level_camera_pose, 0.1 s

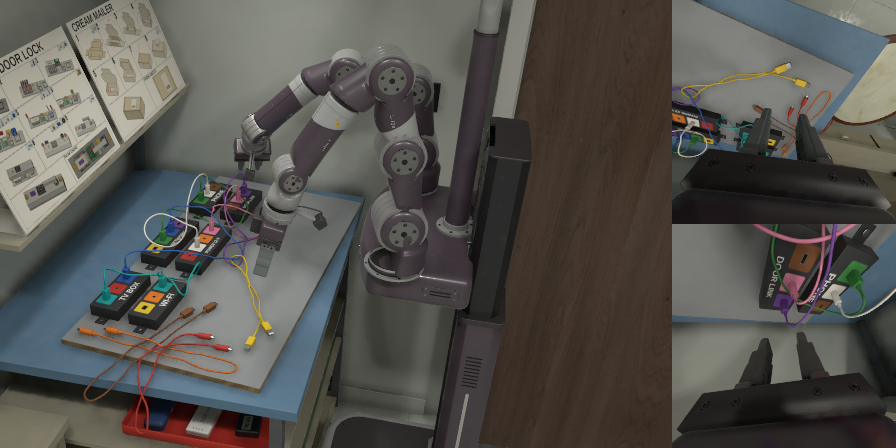R -190 913 1850, -16 76 63, -98 -3 -21, 36. L -104 871 1293, -23 97 2, -9 0 -100, 36. Base. Camera 1074, 3 51 86, 100 -6 0
R453728713484576563402497479036 L474718573477597502491500400036 B500500500

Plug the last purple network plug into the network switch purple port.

R455728712475576560407497464036 L474718573476597502491500400036
